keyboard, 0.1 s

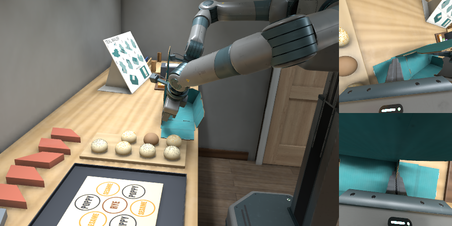R 56 471 1334, -27 96 1, 5 0 100, 2. L 7 433 1027, -18 78 60, 19 -57 80, 0. Base. Camera 489, 2 37 93, 100 -5 0

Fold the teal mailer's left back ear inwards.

R> x2 L> a16 f1 w9
